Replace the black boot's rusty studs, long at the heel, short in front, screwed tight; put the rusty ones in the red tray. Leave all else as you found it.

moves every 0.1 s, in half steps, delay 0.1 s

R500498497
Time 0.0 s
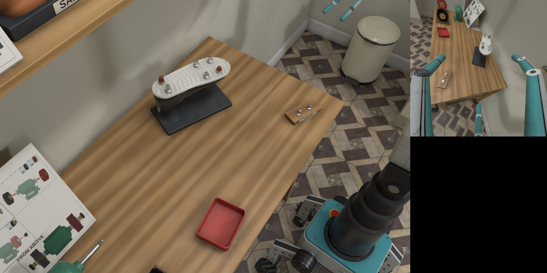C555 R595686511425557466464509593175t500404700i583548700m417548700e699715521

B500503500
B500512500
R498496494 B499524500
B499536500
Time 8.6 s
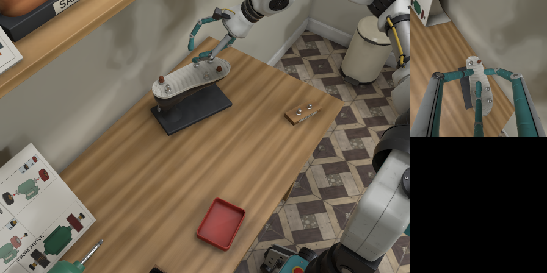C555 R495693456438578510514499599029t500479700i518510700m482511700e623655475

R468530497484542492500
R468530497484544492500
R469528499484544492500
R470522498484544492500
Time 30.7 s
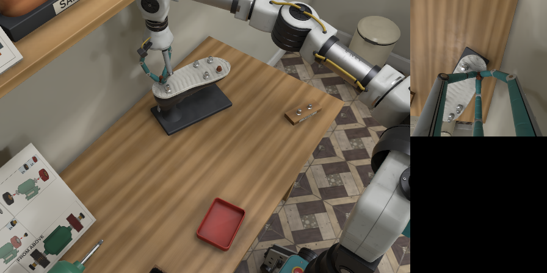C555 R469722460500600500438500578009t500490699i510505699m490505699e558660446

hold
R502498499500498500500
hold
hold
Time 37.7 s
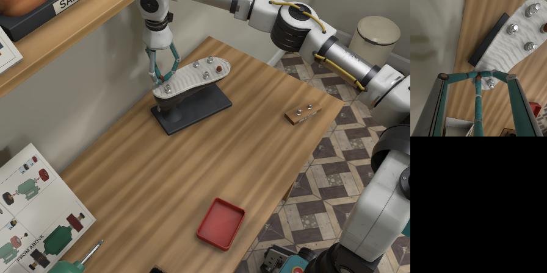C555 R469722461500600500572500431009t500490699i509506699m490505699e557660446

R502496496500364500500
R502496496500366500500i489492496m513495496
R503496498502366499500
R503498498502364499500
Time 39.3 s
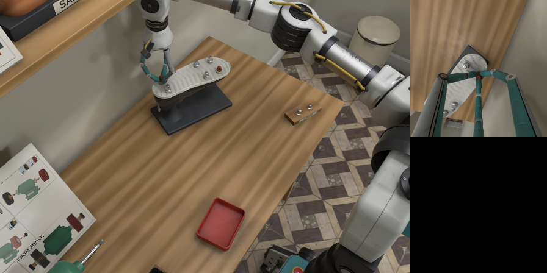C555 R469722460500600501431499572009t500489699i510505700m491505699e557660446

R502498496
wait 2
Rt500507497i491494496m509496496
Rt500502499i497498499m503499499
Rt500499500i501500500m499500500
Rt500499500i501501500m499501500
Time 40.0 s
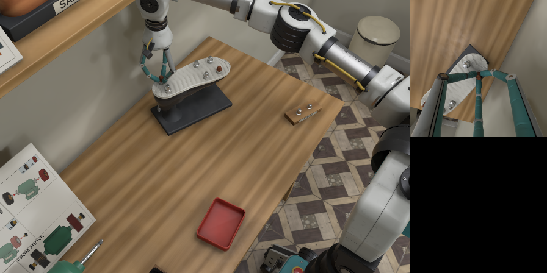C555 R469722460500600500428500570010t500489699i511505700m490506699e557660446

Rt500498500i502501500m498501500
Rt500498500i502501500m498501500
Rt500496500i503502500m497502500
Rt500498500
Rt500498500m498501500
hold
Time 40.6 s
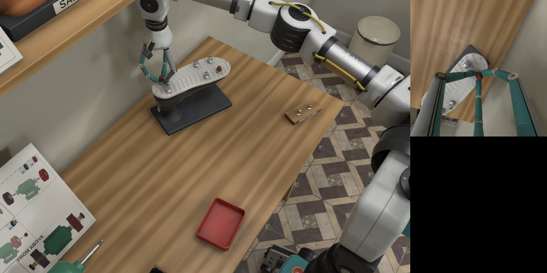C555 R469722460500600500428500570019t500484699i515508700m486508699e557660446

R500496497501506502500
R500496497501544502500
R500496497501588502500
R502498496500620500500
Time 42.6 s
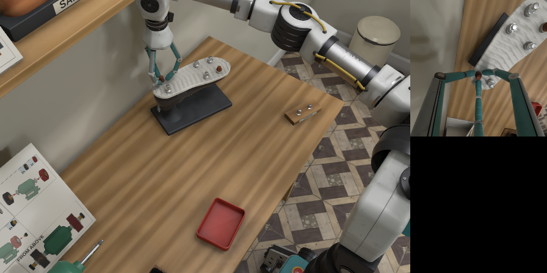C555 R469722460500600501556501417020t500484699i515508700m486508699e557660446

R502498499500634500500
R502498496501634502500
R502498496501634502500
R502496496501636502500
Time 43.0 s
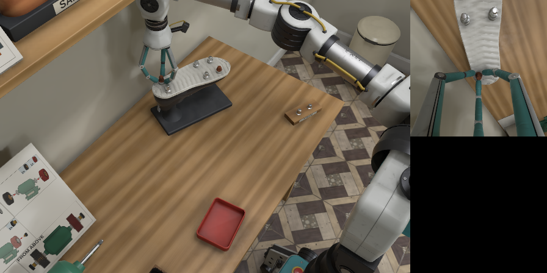C555 R469722461500600501479501402020t500484699i515508700m486508699e557659446

R502496496500636500500
R500498497498636501500
R500498497498628501500
R500498497500590500500
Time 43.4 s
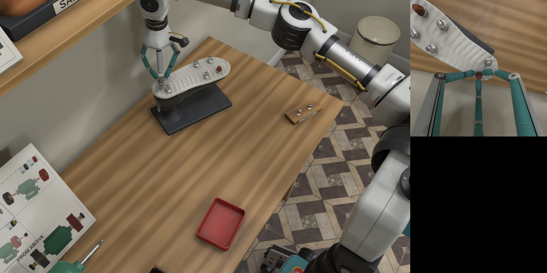C555 R469722460500600500415500448020t500484699i515508700m486508699e557658446

R502498496500548500500
hold
hold
hold
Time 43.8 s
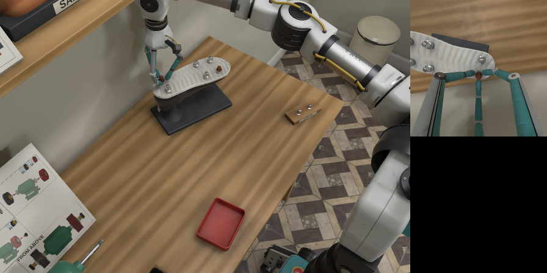C555 R469722460500600500403500476020t500484699i515508700m486508699e557658446

hold
Rt500504500i494497499m504498500
hold
Rt500504500m504498500
Rt500504500i500501500m504498500
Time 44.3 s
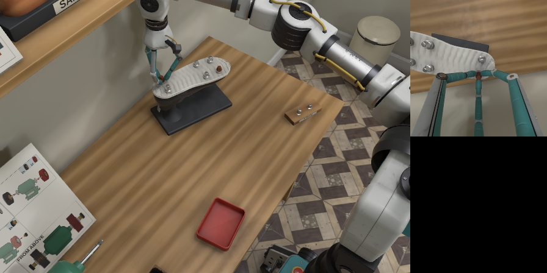C555 R469722460500600500403500476012t500487699i511506699m489506700e557659446

Rt500504500i500501500m501500500
Rt500501499i498499499m502499499
Rt500504498i492495497m508495497
Rt500508496i487492495m513492494
R500496497500476500500t500509497i488493496
R502496496502432499500t500506499i492497498m508495497
R502496496502394499500t500505499
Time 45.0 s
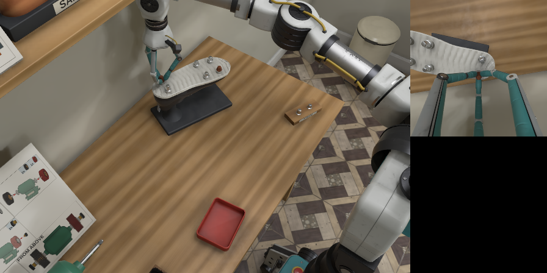C555 R469722460500600500404500473009t500489699i510505699m491505699e557659446

R502496496500372500500
R500496497500366500500t500505498i493495497
R502498499500366500500t500506498i492494497m511495496
R500498497500366500500t500507497i491493496m512495495
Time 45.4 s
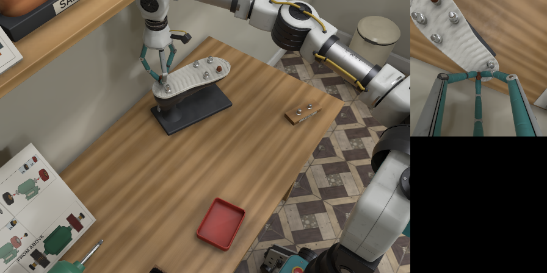C555 R469722460500600500443500418009t500489699i509506699m490505700e557659446

R502498496500364500500t500508497i490492496m513494495
R502498496500364500500
R502496496502364499500
R502496496502364499500
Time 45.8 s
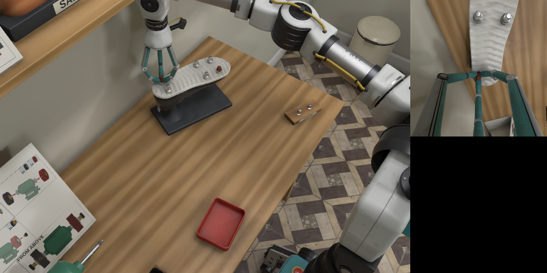C555 R469722460500600500520500402009t500489699i509506699m490505699e557659446

R502496496502364499500
R502498496500366500500
R502498496500366500500
R502498496500364500500
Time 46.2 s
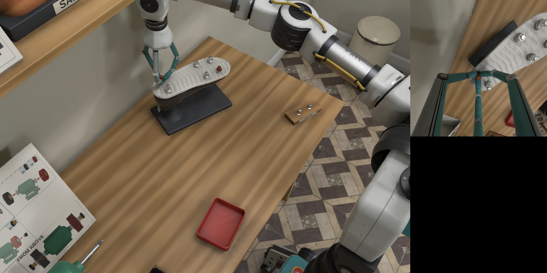C555 R469722460500600501585500447009t500489699i509505699m490505699e557659446

R502496496500364500500
R502496496500364500500
R502498496500364500500
R502498496502364499500
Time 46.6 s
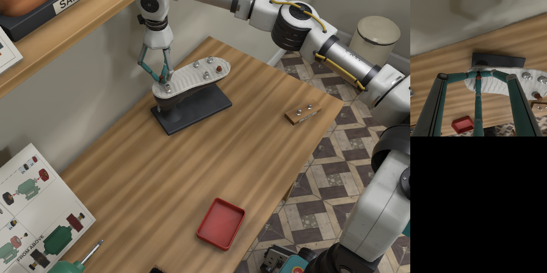C555 R469722460500600501597500525009t500489699i509505699m490505699e557659446

R502498496502366499500
R500498497502366499500
R502498499499364498500
R503498498499364498500
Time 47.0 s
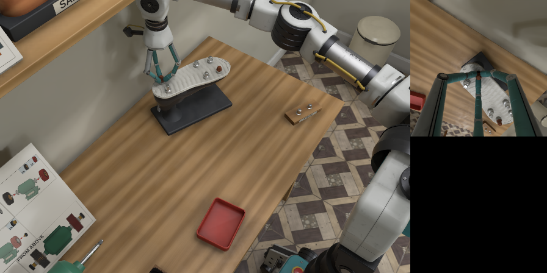C555 R469722460500600501549499587009t500489699i509505699m490505699e557659446

R503498498499364498500
R503498498500366500500
R503498498500366500500
R502498496502388499500
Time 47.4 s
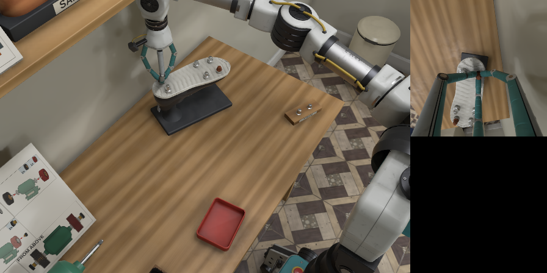C555 R469722460500600500470500595009t500489699i509505699m490505699e557659446

R500498497502432499500
hold
R503498498500492500500t499507498i491494496m510495496
Rt499505499i493495497m508497497
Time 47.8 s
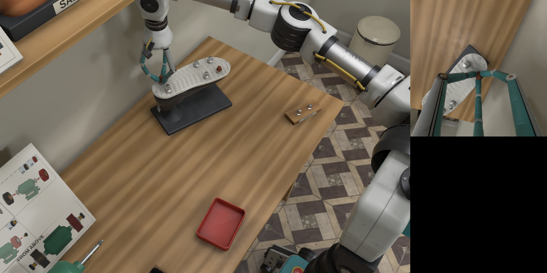C555 R469722460500600501429499570009t500489699i509505699m490505699e557659446

hold
Rt500504499i494496498m506497498
Rt500501499i498499499m502499499
R500498497t500499500i501500500m499500500
Rt500499500i501500500
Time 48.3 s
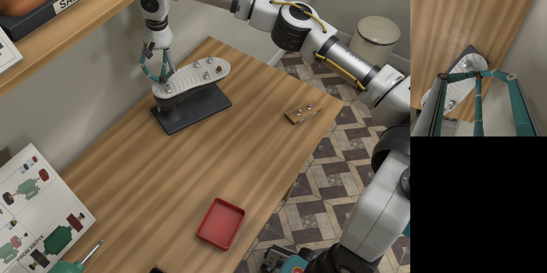C555 R469722460500600501428500569010t500489699i511506700m490506699e557660446

Rt500498500i501501500m498501500
Rt500498500i502501500m498501500
Rt500497500i502502500m497502500
Rt500498500i502502500
hold
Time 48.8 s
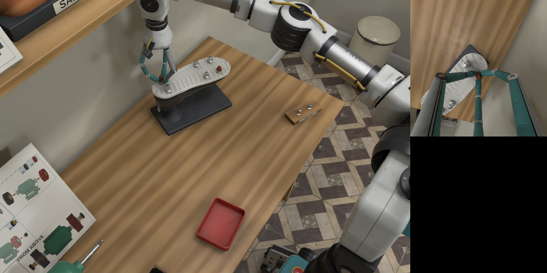C555 R469722461500600501428500569016t500486699i513507700m487507699e557660446

Rt500499500m499501500
R502496496500508500500
R502496496500544500500
R502498496500588500500
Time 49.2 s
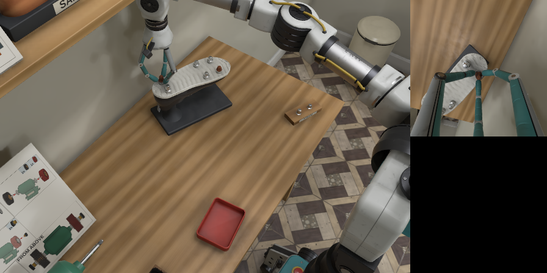C555 R469722460500600501430500572020t500484699i514509700m486508700e557660446

R502498496501618502500
R502498496501630502500
R502498499501634502500
R500498497500636500500
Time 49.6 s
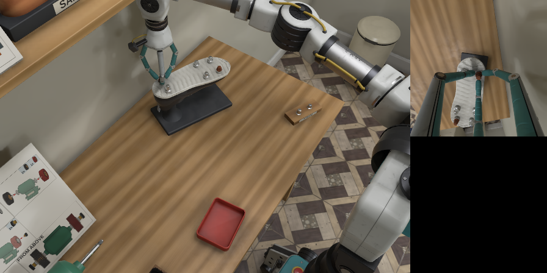C555 R469722460500600501491499600020t500484699i514509700m486508700e557659446

R500498497500636500500
R502498496500636500500
R502496496501636502500
R502496496501636502500
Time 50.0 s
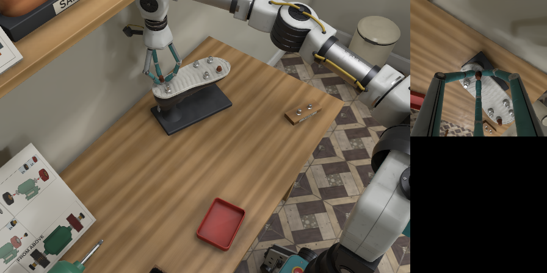C555 R469722460500600500566499575020t500484699i514509700m486508700e557659446

R502498496501634502500
R502498496501634502500
R500498497500634500500
R500498497500636500500
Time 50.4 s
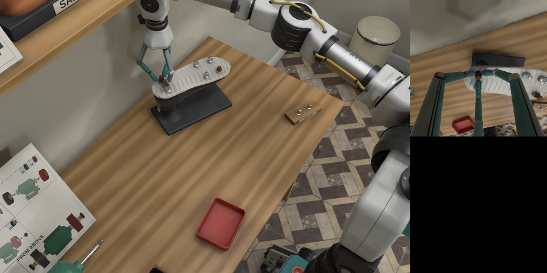C555 R469722460500600501600500504020t500484699i514509700m486508700e557659446

R500498497500636500500
R502498496501636502500
R502498496501636502500
R502496496501636502500
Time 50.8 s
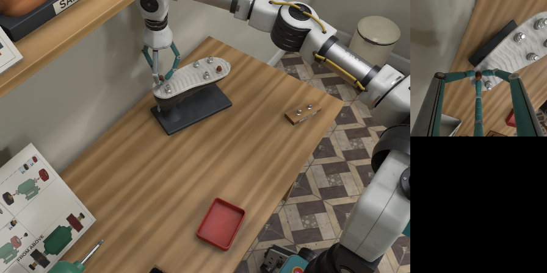C555 R469722461500600501572500430020t500484699i514509700m486508700e557659446

R502496496500636500500
R502496496500634500500
R502498496500634500500
R502498496501634502500
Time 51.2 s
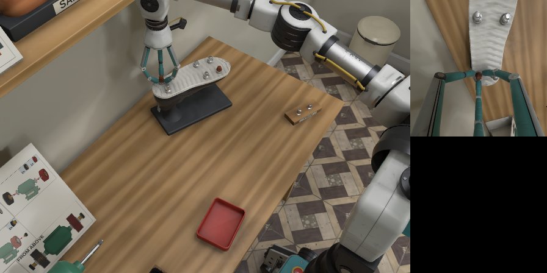C555 R469722461500600501499501400020t500484699i514509700m486508700e557659446

R500498497501636502500
R500498497501636502500
R500498497498636501500
R502498496498628501500
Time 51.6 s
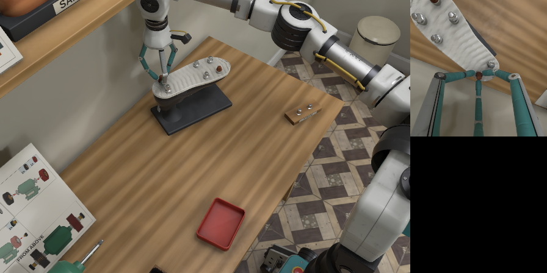C555 R469722461500600501427501432020t500484699i514509700m486508700e557659446

R502498496500590500500
R502498496500548500500
hold
hold
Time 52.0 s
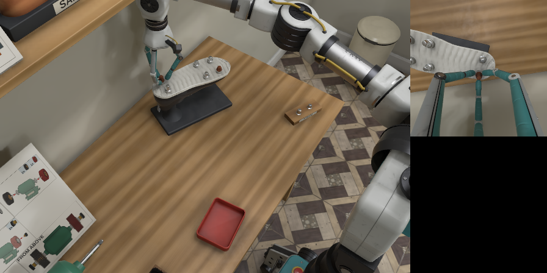C555 R469722460500600501403500475020t500484699i514509700m486508700e557659446

hold
hold
Rt500504500i496497500m504498500
hold
Rt500504500i496497500m504498500
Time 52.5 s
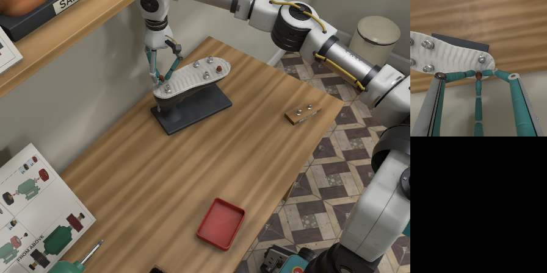C555 R469722460500600500403500476016t500486699i512507700m487507700e557659446

Rt500504500i495497500m504497500
Rt500504501i499500500m505497500
Rt500501500i497498499m502499499
Rt500504498i492495497m507496497
Rt500506497i489493496m509495496
R502498496500476500500
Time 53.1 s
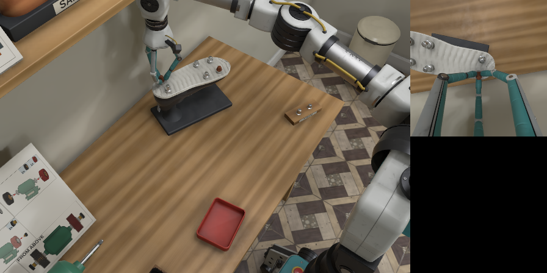C555 R469722460500600500403500476010t500489699i510506700m490506700e557659446

R502496496500434500500i491495496
R502496499500396500500
R500496497502376499500
R502496496502370499500
